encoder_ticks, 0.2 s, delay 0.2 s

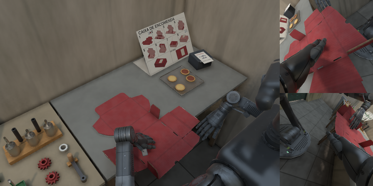R joints -10 38 2 110 77 -87 -77, 273 -266 803, 1 6 -100, 3 100 6, 30, tips 56 104 74, 27 143 97, 5 153 102, -17 145 97, -40 123 85. L joints 28 30 -33 102 59 -89 -44, 398 150 852, -1 20 -98, -12 97 20, 29, tips 55 -104 74, 27 -143 96, 4 -152 103, -17 -145 97, -40 -123 85. Torso joints 351. Base. Camera -52 499 1838, 55 -44 -71, -62 -78 0
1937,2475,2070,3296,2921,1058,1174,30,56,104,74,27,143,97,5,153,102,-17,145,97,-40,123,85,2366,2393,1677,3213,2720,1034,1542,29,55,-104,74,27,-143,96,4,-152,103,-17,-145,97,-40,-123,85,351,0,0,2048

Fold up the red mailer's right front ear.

1966,2476,2068,3400,2925,1015,1296,29,56,104,75,27,143,97,5,153,102,-17,145,97,-40,123,86,2376,2389,1654,3202,2692,1012,1556,13,56,-104,74,27,-143,97,4,-129,121,-17,-145,98,-40,-123,85,351,0,0,2048
